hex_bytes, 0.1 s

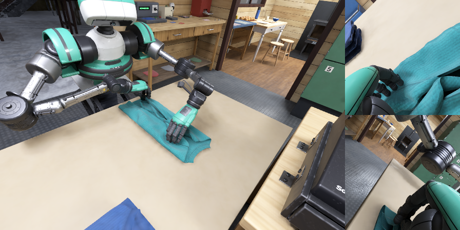R -109 495 792, 28 91 29, 63 -41 66, 0, tips 7 49 120, 20 49 123, 5 61 127, -13 52 122, -27 52 109. L 69 511 545, 0 100 -1, 70 1 72, 86, tips 15 4 124, 21 -97 125, 5 -97 125, -13 -92 122, -27 -89 109. Base. Camera 1331, 6 61 79, 100 -9 0

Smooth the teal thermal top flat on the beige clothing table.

800800800800800800FFF8008008008008008008008008008008008008008008008037F98008008008000008028557F18008008007F07C78018007B38018057F37F5800800800
